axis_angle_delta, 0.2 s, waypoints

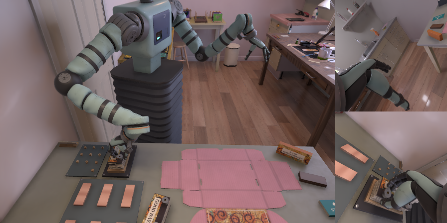R 99 -511 901, 0 0 -100, -100 -3 0, 32, tips 13 17 105, 21 61 105, 5 61 105. L 526 184 1115, 0 0 -100, -100 0 0, 81, tips 13 10 103, 18 -89 104, 3 -90 105. Base. Camera 526 -971 1519, -34 75 -57, 92 40 -3

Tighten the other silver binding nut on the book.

right position: -0.1 0.1 0.1; rotation: 0.00 -0.02 1.00 24.0; gripper: 3.1; thumb: 0.0 0.2 0.0; index: -0.1 -0.1 0.0; middle: 0.0 0.0 0.1
left position: 0.0 0.0 0.0; rotation: 0.30 -0.95 -0.11 0.1
base: 0.0 0.0 0.0
